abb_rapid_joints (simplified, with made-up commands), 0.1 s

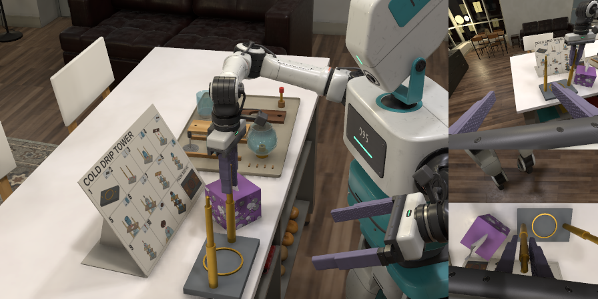R joints 104 30 -86 98 -76 99 -74, 444 -111 200, 0 0 -100, 60 80 0, 25. L joints 13 52 55 135 -76 99 4, 356 318 349, 74 -52 -42, -58 -82 0, 128. Torso joints 393. Base. Camera 707 1114 1055, -17 -84 -52, -97 23 -4
T_ROB_R: MoveAbsJ [103.9,30.4,-85.9,97.8,-76.4,99.0,-74.0], v10, fine, tool0;
T_ROB_R: g_MoveTo 25.5;
T_ROB_L: MoveAbsJ [13.2,52.2,55.5,135.1,-75.6,99.2,3.7], v10, fine, tool0;
T_ROB_L: g_MoveTo 128.0;
Set_torso [392.7];
Set_base [0.0,0.0,0.0];

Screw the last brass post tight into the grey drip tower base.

T_ROB_R: MoveAbsJ [102.2,29.9,-83.7,97.7,-77.8,100.9,-100.5], v100, fine, tool0;
